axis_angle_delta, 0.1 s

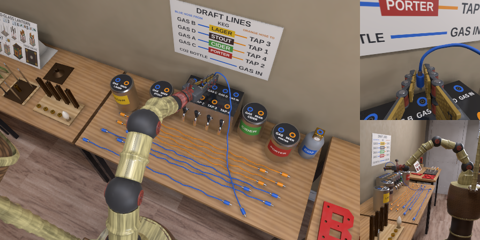R 923 7 1066, 91 -38 -17, -39 -92 1, 16. Base. Camera -8 -294 2242, 46 26 -85, 40 -91 -6

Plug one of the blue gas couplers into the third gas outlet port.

position: 0.3 0.0 -2.1; rotation: -0.13 0.26 0.96 0.9; gripper: 0.0
base: 0.0 0.0 0.0
